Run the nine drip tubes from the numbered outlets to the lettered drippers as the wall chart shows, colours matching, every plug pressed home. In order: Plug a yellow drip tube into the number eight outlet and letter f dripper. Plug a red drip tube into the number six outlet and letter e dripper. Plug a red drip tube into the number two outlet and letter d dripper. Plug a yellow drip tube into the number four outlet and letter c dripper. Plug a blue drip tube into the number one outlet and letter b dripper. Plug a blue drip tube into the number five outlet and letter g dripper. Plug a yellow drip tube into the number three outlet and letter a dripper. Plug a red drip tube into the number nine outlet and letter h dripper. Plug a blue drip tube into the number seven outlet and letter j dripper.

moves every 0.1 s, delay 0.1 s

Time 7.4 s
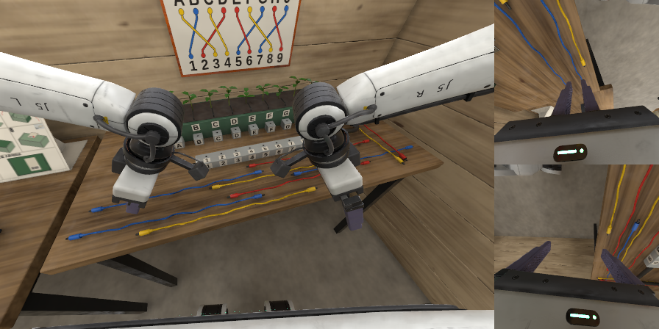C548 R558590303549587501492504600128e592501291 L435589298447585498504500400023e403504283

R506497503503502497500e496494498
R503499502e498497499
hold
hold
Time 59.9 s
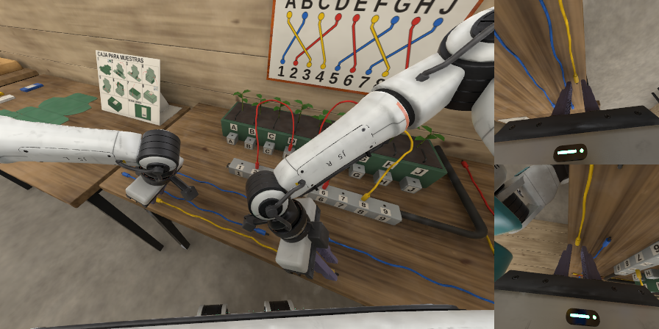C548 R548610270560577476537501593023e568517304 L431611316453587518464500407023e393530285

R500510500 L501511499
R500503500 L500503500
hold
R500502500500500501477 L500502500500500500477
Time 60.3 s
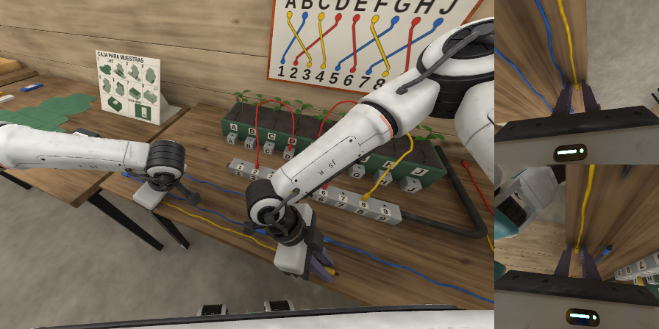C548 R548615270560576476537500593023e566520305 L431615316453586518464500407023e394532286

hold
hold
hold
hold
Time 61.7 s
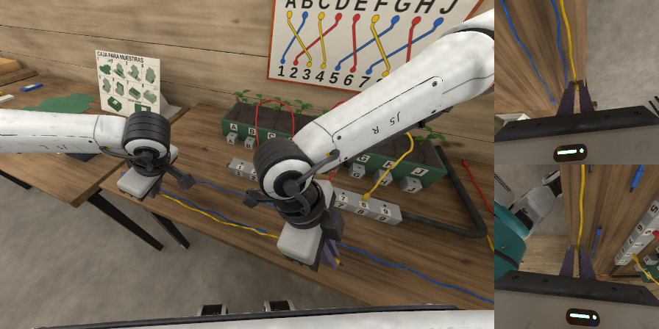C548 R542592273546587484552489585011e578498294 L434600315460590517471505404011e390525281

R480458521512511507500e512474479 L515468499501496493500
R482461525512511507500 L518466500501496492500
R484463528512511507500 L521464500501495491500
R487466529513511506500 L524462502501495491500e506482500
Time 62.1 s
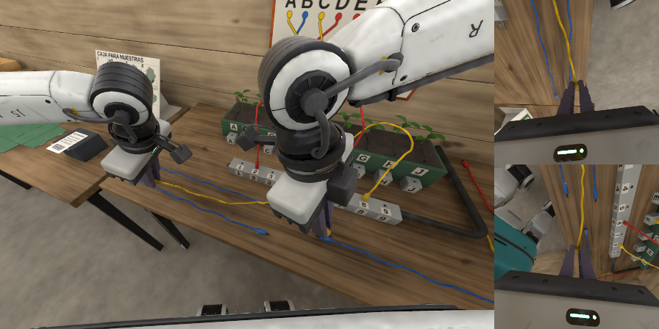C548 R535576282535593493565481573011e583490288 L440587315469594516478509403011e390520279

R490469531513511506500 L526462505501496490500e509482501
R492473532513512507500 L529462508501496490500e511484503
R495477532513512506500 L531461510501496489500e513485504
R498482533513511506500 L534462513501496488500
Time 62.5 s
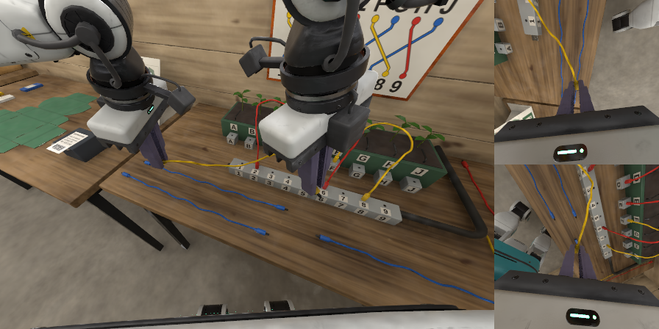C548 R530562295525597505579476556011e587485281 L451570317482597516486514402011e393513280

R500487532513511506500 L536464517502496488500
R502492531513511506500 L537466521502496487500
R503496529513511505500 L539469523502496486500
R503501527513511505500 L540473526502496486500
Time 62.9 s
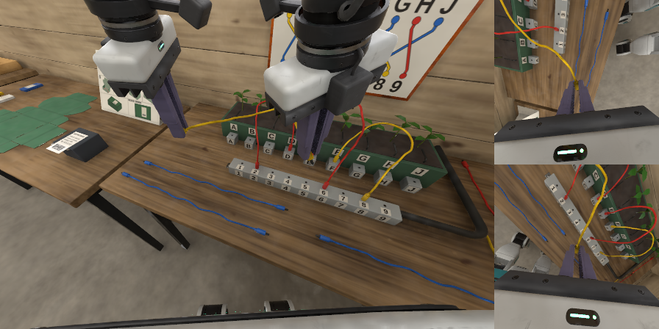C548 R530555310518596520590475536011e590484278 L467553324499599517496517402011e401507283

R505506526513511505500e505498495 L540478530501496485500
R506511524513511505500 L541484533501497484500
R505514522513511505500 L541491536502496484500
R504519519513511505500 L541500537502496483500
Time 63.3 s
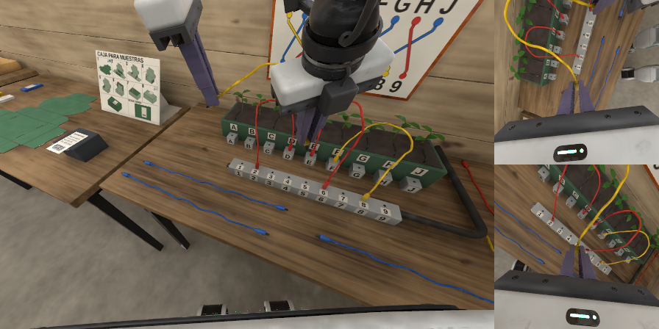C548 R532558321516592536596477515011e592483277 L485543337521596518505517402011e412506289

R504522516513511505500 L540509537502496482500
R503525513513511504500 L536518537502496482500
R502526511512510503500 L533525535501496482500
R501526509511509503500 L530532531501496482500
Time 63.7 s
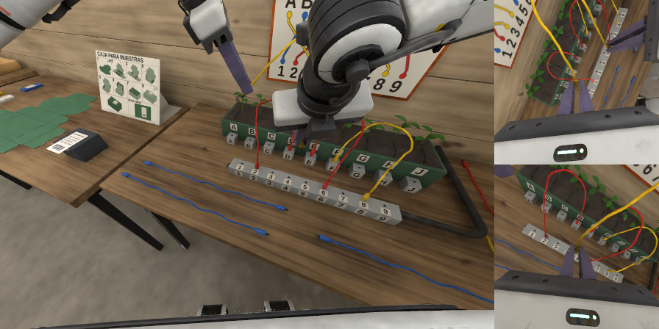C548 R533567329517584551598484494011e590484279 L503546353543588521516516403011e419514295

R501526507511509503500 L526537527501497483500
R501526505510509503500e477505514 L522542522501497484500
R500526504510508503500 L519545519500497484500e495541502
R500525503509507503500 L515547516500497484500
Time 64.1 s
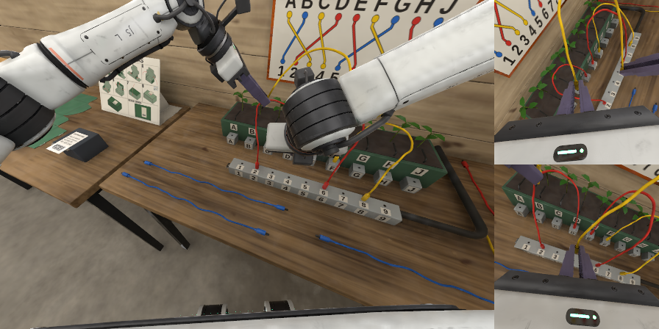C548 R534579332522576561597490478011e582487285 L515562365563574524524511404011e420530298

R500525502509507502500 L512548513500497485500
R500525501508506501500e480524520 L510550509500497486500
R500524500506505501500e489530520 L507549506499498488500
R500520500504504502500e496531518 L505542504499499491500
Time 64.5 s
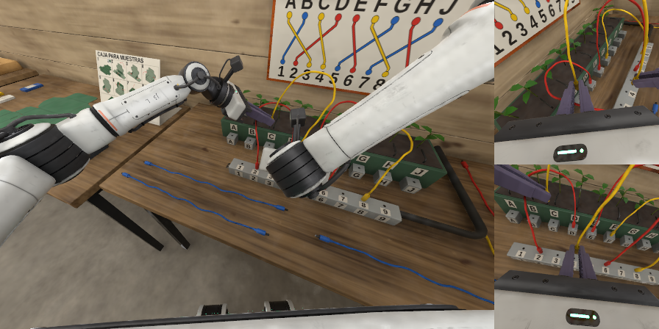C548 R534591333526568569594497467011e571494294 L521582371577558527530504405011e420550297

R500516500503502501500e500527515 L503532502500499494500
R500509500e503520509 L501519500
R500503500501500500500e504511504 L500507500
Re503505502 L500501500
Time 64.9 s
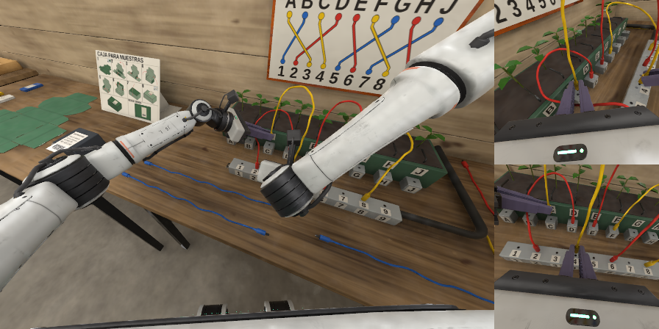C548 R534598333528565571593500464011e571506300 L522597373582550528532500405011e421562294

L500500500500500500500
hold
hold
hold
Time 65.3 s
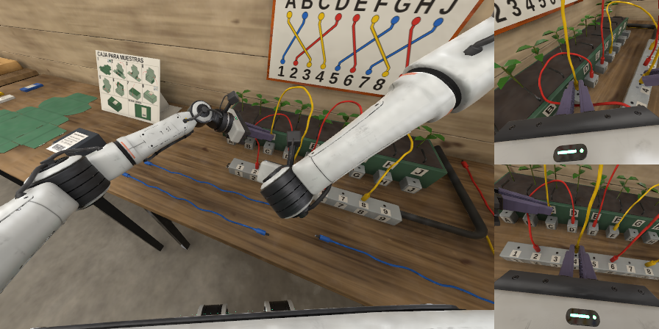C548 R534598333528564571593500464011e572507300 L522597373582550528532500405011e421562294

hold
hold
hold
R501504500 L499505501
R502508500 L499510501
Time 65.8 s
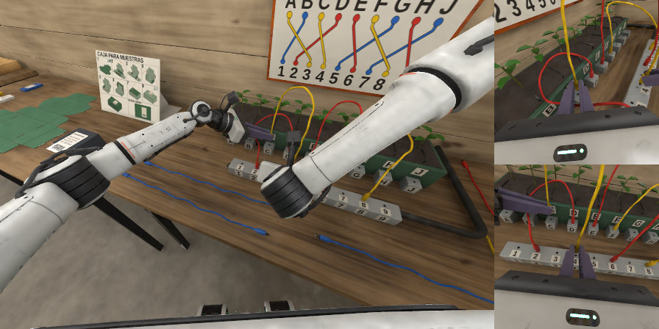C548 R534598333528565571593500464011e572507300 L522597373582550528532500405011e421562294

R501510500 L500512501
R500511499e502515505 L500512500
R499513498e504522507 L499513500
R499514498 L498514500
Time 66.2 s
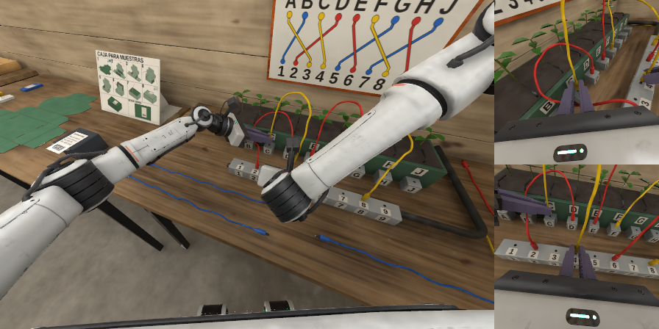C548 R534602333528564571593500464011e572511302 L522602373582550528532500405011e423565294

R499517497 L497518499
R499519496 L496520499
R499516498 L497520499
R500515499 L499518500
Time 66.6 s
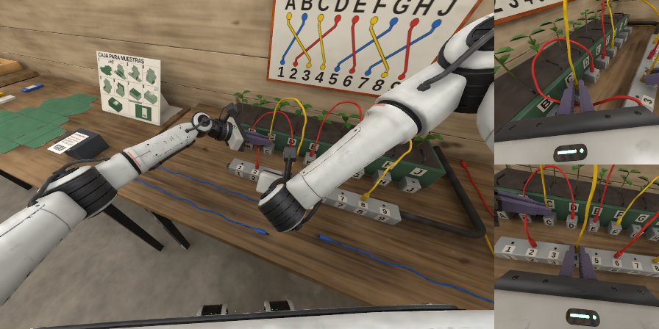C548 R534605334529561574593501463011e570517305 L522604374584547529532501405011e423568293

R500510499 L499510500
R500505500 L500505500
R500504500 L500504500
hold
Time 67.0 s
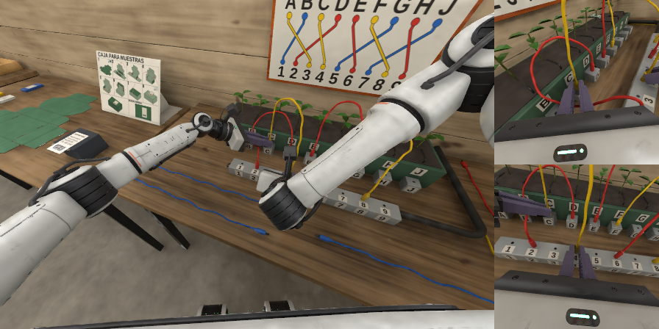C548 R534605333529563573593500463011e571516304 L522605373583549528532500405011e423567293

hold
hold
hold
hold
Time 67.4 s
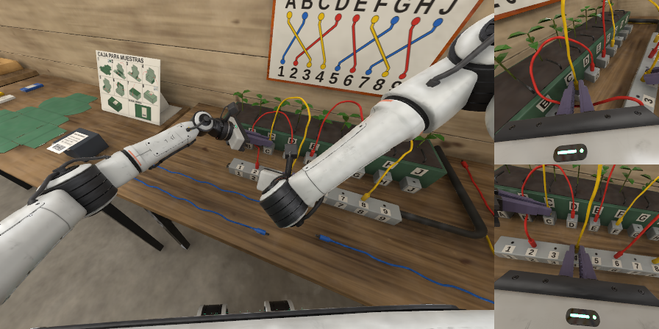C548 R534605333528563572593500463011e572516304 L522605373582549528532500405011e423567293

hold
hold
hold
hold
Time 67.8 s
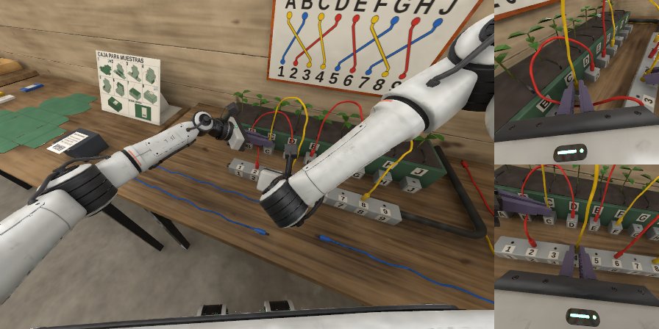C548 R534605333528563572593500463011e572516304 L522605373582549528532500405011e423567293

hold
R500504500498500500512 L499504500499500501512
hold
R500504500499500501500
hold
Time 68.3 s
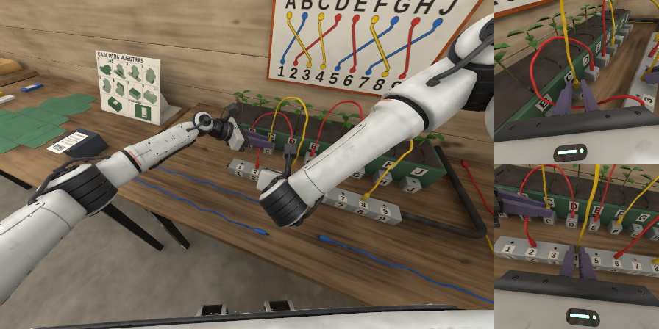C548 R534605333528564571593500463023e572516304 L522605373582550528532500405023e423567293

hold
hold
R498495495 L495496499
R495485487 L485488496
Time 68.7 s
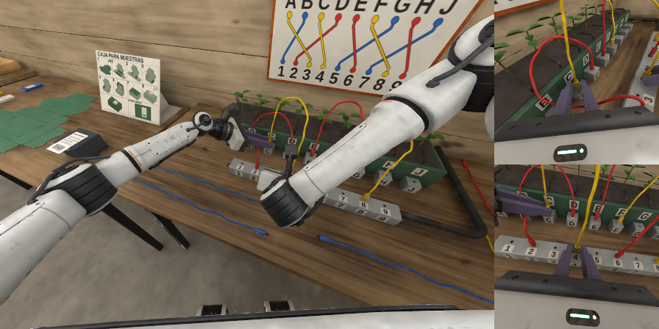C548 R534605333528564571593500463023e572516304 L521605373582550527532500405023e423567293

R493481483497498498500 L482474493500502500500
R494485486494496496500 L486460494500506501500
R496491491491495495500 L492451495500509502500
R497493493489494494500 L494448496501509502500
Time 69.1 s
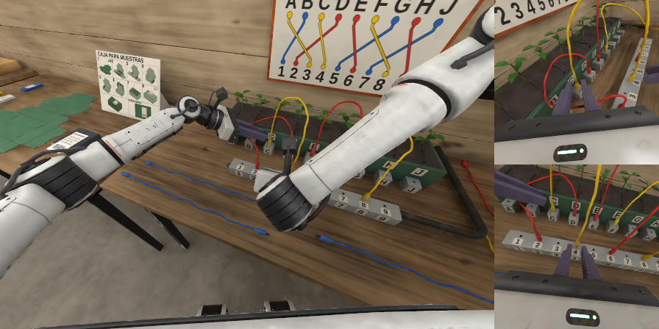C548 R532599327527568568594495467023e572512302 L515592371583551523527501404023e416561293

R497494493489494494500 L494448495501508502500
R497495493490494494500e503489495 L493448494501508503500
R497496493490494495500e503490495 L492448493501508504500
R497496493489493495500 L489449492502508504500
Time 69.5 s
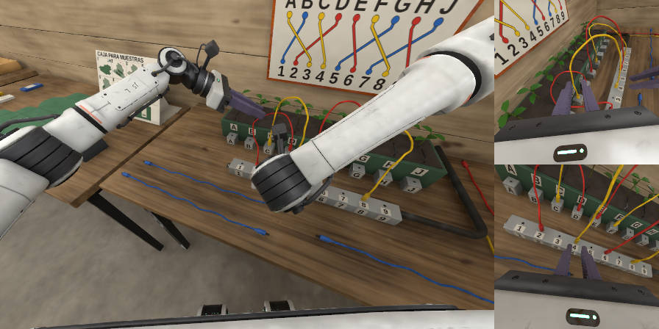C548 R530596323528576559596481478023e574507300 L512568368583554514514503401023e416548296

R497495493489493495500 L485451492502507505500
R497496493489493495500 L481452491502507505500
R497497492488492495500 L476454490503507506500
R497497492487491495500 L470459490504507508500
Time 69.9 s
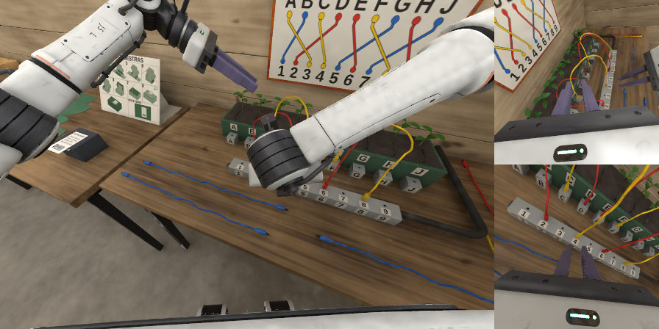C548 R529594320528583548595471493023e576504298 L504546364580560506503507400023e418534298

R497497492486491495500 L463465489504507510500
R497497493485491495500 L457472489504507511500
R497498493485490495500 L452482490505506512500
R497500493486490496500 L448493491505505513500
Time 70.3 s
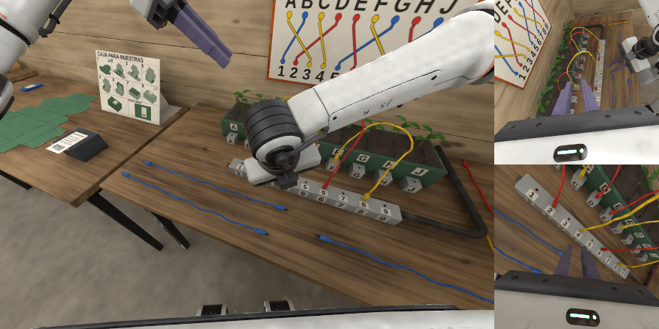C548 R527592317529590533592464514023e577504298 L487531359570571503491513401023e417520296

R498500494486490496500 L445503492505504513500
R498501495486489496500 L445511493505504514500
R498502495487489497500 L446520494504504514500
R499503495488490497500 L449525495504503514500
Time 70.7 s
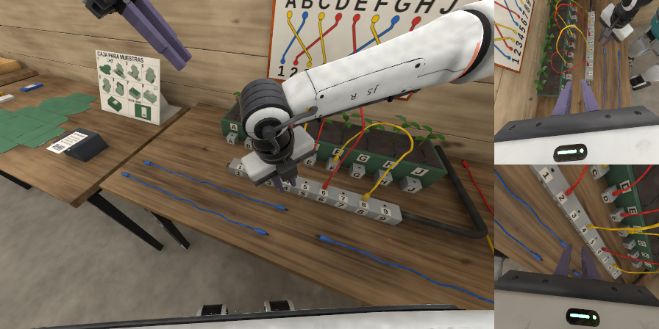C548 R526593314531593518586465537023e577506299 L463533356555584505481519404023e408515291

R499503497489491497500 L451530496504502515500
R499504497489491497500 L454534496504502515500e475507486
R500505497490491497500 L456538497503502515500
R499506498490491498500 L459540499503501515500
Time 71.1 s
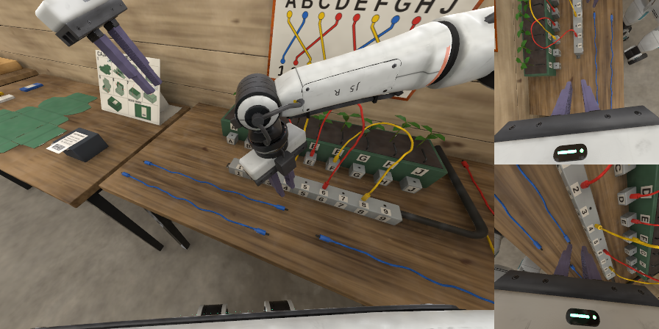C548 R526594312533594506578469555023e576510301 L441547354535593510474520406023e397518285

R499507498490490498500 L462542500503501516500
R500507498490490498500 L464544500503501516500
R500508498490490498500 L466545500504500517500
R499509499490490498500 L469546501504500518500
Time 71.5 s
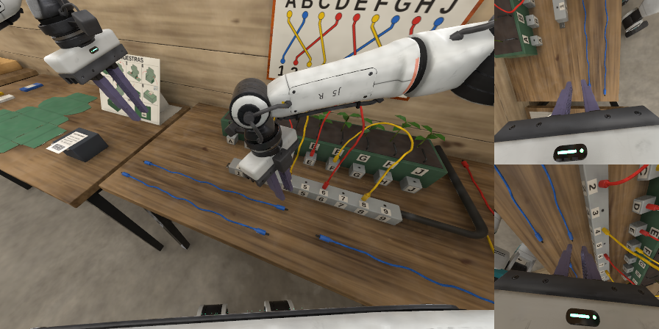C548 R526597311536593497567477570023e574514303 L424567354512598514468517407023e389524280

R499509499490490498500 L474546501503500518500
R500509499491490498500 L478545502502499518500
R500509498491490498500 L482541502502499518500
R499509499491489498500 L486536502502499519500
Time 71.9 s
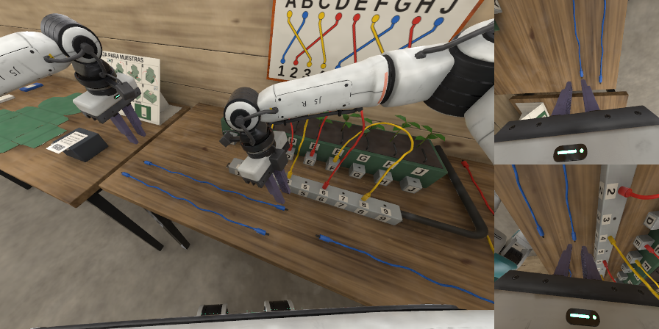C548 R526601311540591489554486583023e570519304 L413587354484597518465511407023e385530278

R499509500492489498500 L489533501502499519500
R500508500492490498500 L493529502502499518500
R500507499493491499500 L495525501502498517500
R500506500495493499500 L497521501501499514500
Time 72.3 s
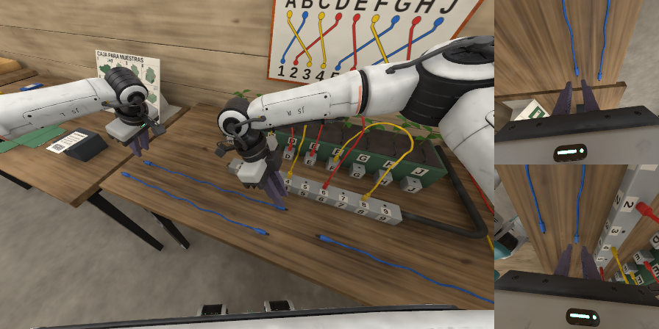C548 R525605310545588484540496592023e565523306 L408601355457588520464504407023e390535282

R500505500497495499500 L498515501501499509500
L499508500500499504500
R500501500499499500500
R500500500
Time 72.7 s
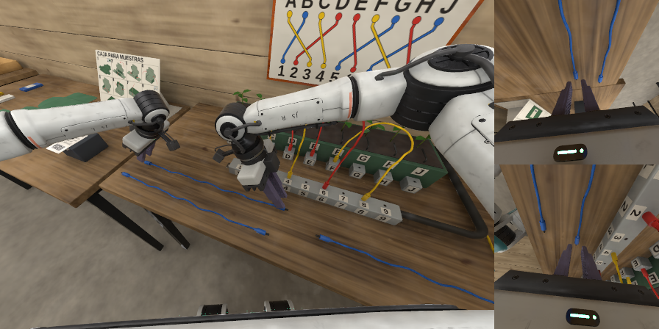C548 R525606310547587483534500594023e563525306 L408607355446582520465500406023e395538286

hold
hold
R500510500501501500500 L500509500500501500500
R500520499e497506501 L500518501
R500521500 L499521501
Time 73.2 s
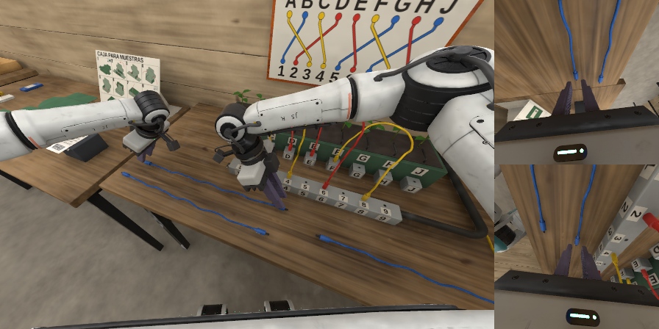C548 R525608311547587483534500594023e563526307 L408608355447582520464500407023e395539286

R500517501 L500518500
R500511500 L500511500
L500503500
hold
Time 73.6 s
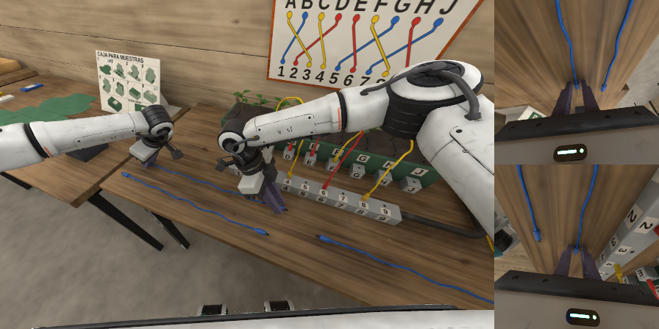C548 R525616310547586483535500594023e562530307 L407615355447582520464500407023e396542287

R500502500500500501477 L500502500500500500477
hold
hold
L500502500500501500500
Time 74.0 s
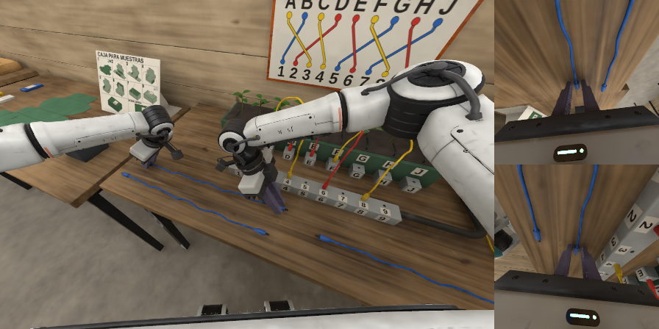C548 R525616311547587483534500594023e562530307 L407615355446582521464500407022e396542287

hold
hold
hold
hold
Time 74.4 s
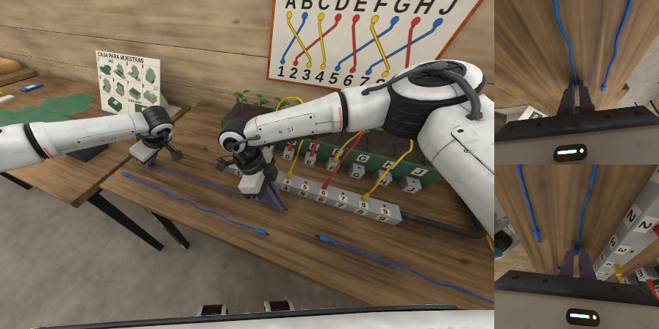C548 R525615311547587483535500594011e562530307 L408615355446582521464500407011e395542287

R499486499502501501500 L501486500500499497500
R497468500505503503500 L503470500500498494500
R492455503508506505500 L507458498500498490500
R488451505510508507500 L512455496500497487500
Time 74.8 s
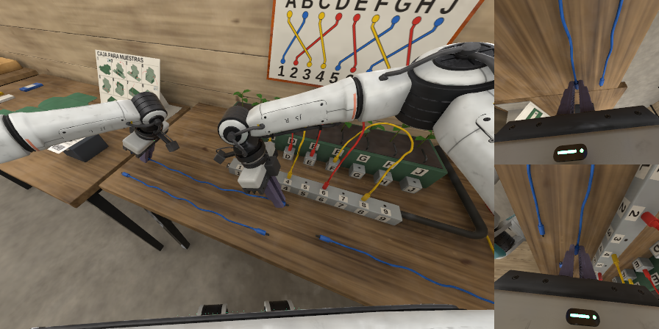C548 R523603311542590488539494592011e566522306 L409604355453586520466504406011e392537284

R483451509511508507500 L517456496500496485500
R480452511512508507500 L522457497500496485500
R477454513512508508500 L526459500500496486500
R476455516512509508500 L530460502499496486500
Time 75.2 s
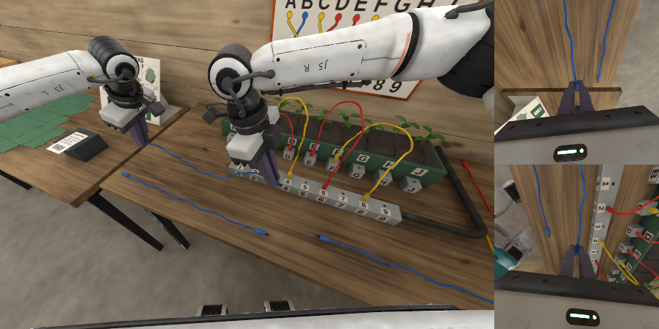C548 R516584315531595499550485585011e568512303 L417587353471594519472510405011e390531282

R475456519512509508500 L534462504499496485500
R474458520513509509500 L536464507500496484500e513484507
R476463521514509509500e493479489 L538468511500496484500
R479468522514509509500 L541471514499496484500
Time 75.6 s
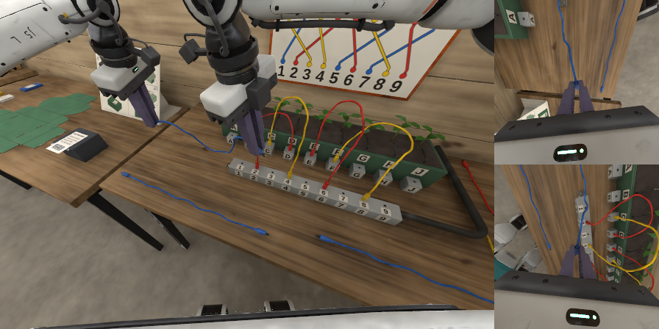C548 R505565323519597513564477573011e566501298 L432570356492598517481515403011e395524285

R481475522514509509500 L542477516499495484500
R483481521513509509500 L542482518500495484500
R486486520513508509500 L542487519500496484500
R489493520514508509500 L542491520500495484500
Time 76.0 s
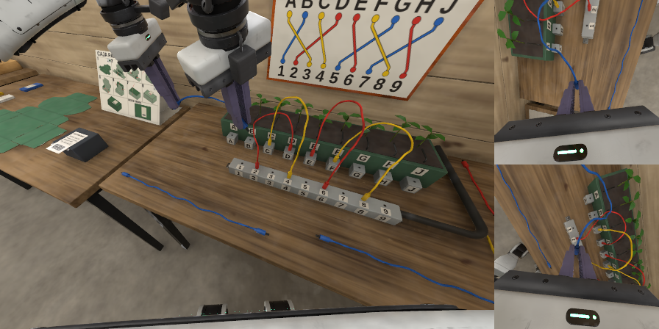C548 R497554333509595531577473558011e564495295 L451560363516598515492517402011e406521291

R492500519514509509500 L542497520500495485500
R494505517513509509500 L542502519499495485500
R497511515513509509500 L541507518499495485500
R499516514514509509500 L540511516500495485500
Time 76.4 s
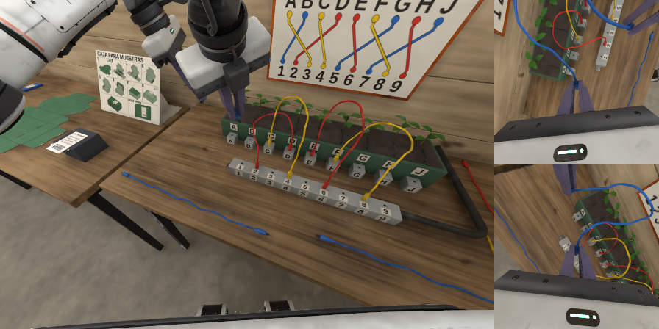C548 R493555341503587549587474541011e565494294 L470559372537592515503515401011e417523296

R500521512514509509500 L538516514500495485500
R501526510513509509500 L537519512499495484500
R502530509513509509500 L534524510499494485500
R503533507513509510500 L532527507499494485500
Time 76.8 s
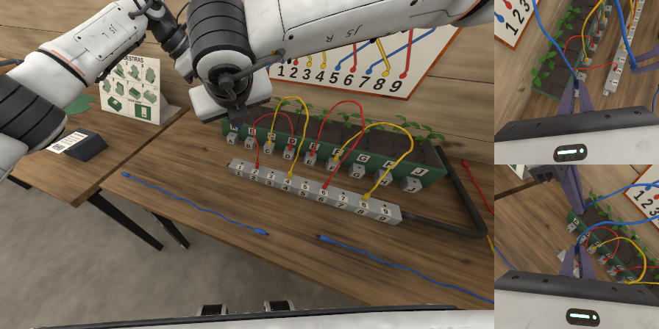C548 R494565346499575566595480523011e567496295 L487567378556581517514511402011e422531299

R503536505513509510500 L529531504499494485500
R503538504513509509500e481520511 L525535503499494485500
R502540504513510509500 L520538502499494485500
R502541503512509509500 L515540500499494486500
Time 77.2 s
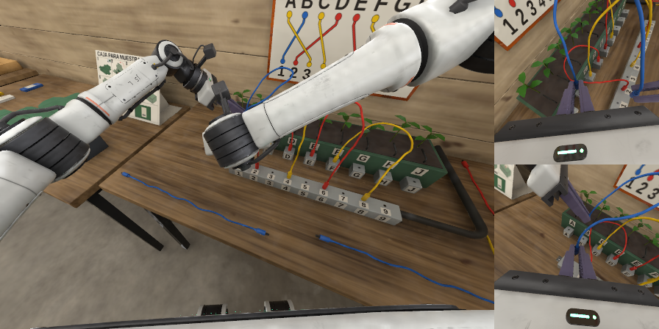C548 R495582348500560580599492507011e562504300 L499582380571567522525505403011e421546298

R501536501509506506500 L511537499500496490500
R501528500506504504500 L506531499500498494500
R501517500503502502500 L502518500
L501507500500499499500
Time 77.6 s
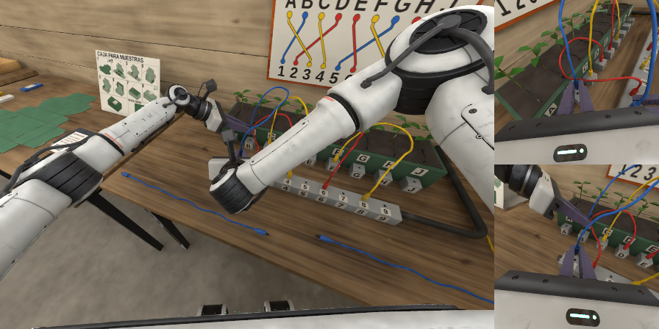C548 R496596349502550587600500497011e554518304 L503597379578558525531500405011e419560294

R500501500
Re498497499
hold
hold
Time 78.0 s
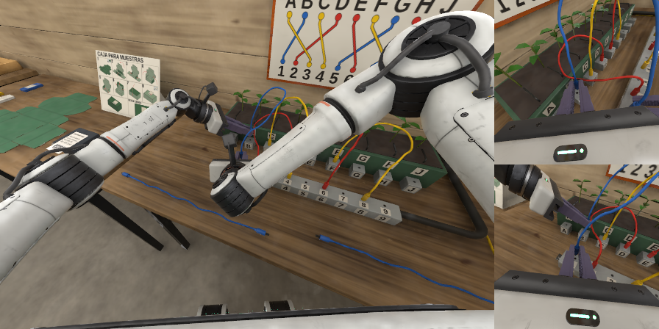C548 R496597349502549587600500497011e553519304 L504597380578557526532500405011e419561294

hold
hold
R501504500 L499505502
R501509500 L498510503500500501500
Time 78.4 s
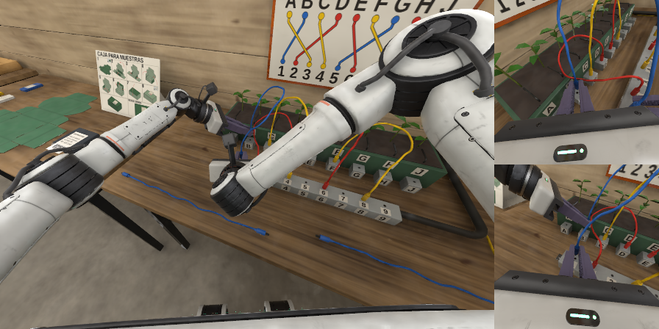C548 R496598349502550587600500497011e552519305 L503598380578557526532500405011e420561294

R501512500 L499512502
R500512500 L500512500
R500513499 L499513499
R500514498 L498514500
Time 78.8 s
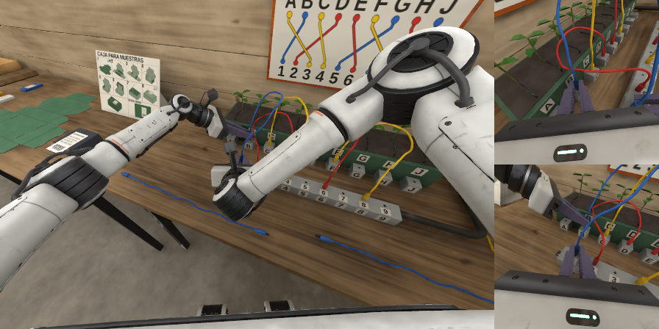C548 R496602349502549587600500497011e552522305 L503602380577558526532501405011e421563294

R500517496 L496518499
R500519496 L496520499
R500518497 L497520499
R500514498 L498516500
